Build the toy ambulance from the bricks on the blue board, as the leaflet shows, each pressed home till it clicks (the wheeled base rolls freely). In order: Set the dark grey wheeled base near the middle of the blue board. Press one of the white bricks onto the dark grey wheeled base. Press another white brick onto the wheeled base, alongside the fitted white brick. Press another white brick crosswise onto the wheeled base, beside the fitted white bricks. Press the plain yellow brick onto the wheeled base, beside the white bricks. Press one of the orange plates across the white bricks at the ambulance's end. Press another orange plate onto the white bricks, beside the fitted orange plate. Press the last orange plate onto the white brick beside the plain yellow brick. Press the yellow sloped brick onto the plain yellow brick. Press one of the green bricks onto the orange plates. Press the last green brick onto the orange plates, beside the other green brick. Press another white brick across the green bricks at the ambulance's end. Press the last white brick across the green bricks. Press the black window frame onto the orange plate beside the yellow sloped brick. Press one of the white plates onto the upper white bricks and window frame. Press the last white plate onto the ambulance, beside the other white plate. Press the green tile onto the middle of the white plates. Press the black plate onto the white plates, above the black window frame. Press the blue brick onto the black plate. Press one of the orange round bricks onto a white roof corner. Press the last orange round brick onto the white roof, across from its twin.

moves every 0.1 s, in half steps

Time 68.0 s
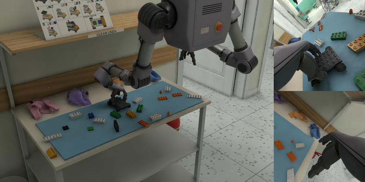C527 R581677706500600500440500580096t515488623i526605624m505606625r484606622l460602603e646652628 L470726661500600501420500440062t515491624i524414625m505415626r488457555l472460551e502657594

Lt500505500i500495500m500495500
Lt500509500i501493500m500493500r500502504l500501504
Lt500506500m500495500r500503506l500501505
L500498500t500501500i500499500m500499500r500502507l500501506
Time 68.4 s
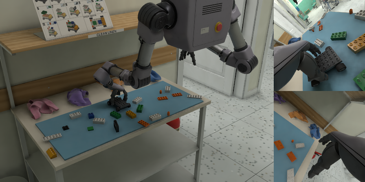C527 R581677706500600500440500580096t515488623i526605624m505606625r484606622l460602603e646652628 L470726661500600501420500440076t515499624i525408625m505408626r488459559l473461554e502657594

L500486500t500502500i500497500m500497500r500501506l500501505
L498472498500498500500t500504500i500496500m500496500r500501504
L493470495500490500500r500501503l500501502
L486476489500480500500i500499500
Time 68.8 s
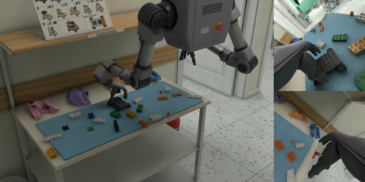C527 R581677706500600500440500580096t515488623i526605624m505606625r484606622l460602603e646652628 L470721661499600501421500438082t514502624i525404625m505405626r489460565l473462559e503657592

L480486484498472500500r500500501l500500501
L479492482498468500500
L480496484500470500500
L484500485500476500500
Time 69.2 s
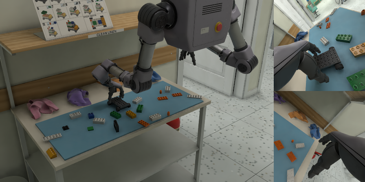C527 R581677706500600500440500580096t515488623i526605624m505606625r484606622l460602603e646652628 L466719658499600500436500423083t514503624i525404625m505405626r489460566l473462560e503659585

L490502490500484498500
L491502494500488500500
L494502497500494500500
hold
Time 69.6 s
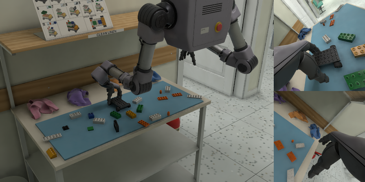C527 R581677706500600500440500580096t515488623i526605624m505606625r484606622l460602603e646652628 L464719656500600500443500418083t514503624i525404625m505405626r489460566l473462560e503660582

hold
hold
B500497500
B500485500
B500469500
